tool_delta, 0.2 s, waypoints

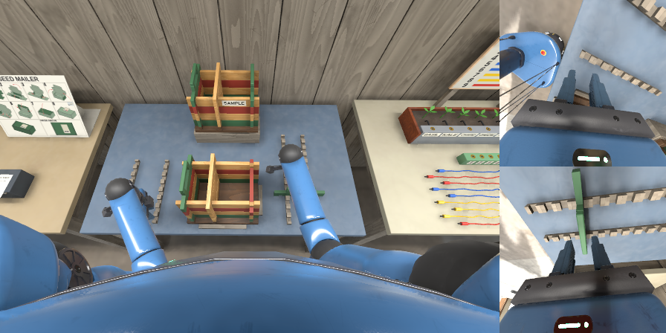R 194 835 366, 29 96 -1, -7 3 100, 33. L -385 850 252, 0 100 0, -26 0 96, 29. Base. Head 0 62. Camera 967, 0 88 47, 100 0 0

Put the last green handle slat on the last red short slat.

R484500519499498508500 L500500500 B500500500
